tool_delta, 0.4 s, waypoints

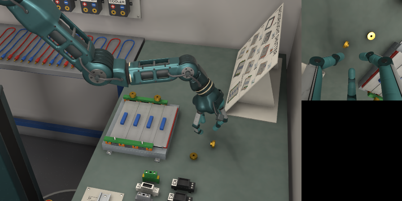R 151 936 936, 0 100 0, -97 0 24, 42, tips 0 -29 153, 25 15 152, -25 15 152. Base. Camera 1022, -2 66 75, 100 4 0

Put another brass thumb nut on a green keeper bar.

R500500500500500499501t500501499i500500500m500500500 B534500484
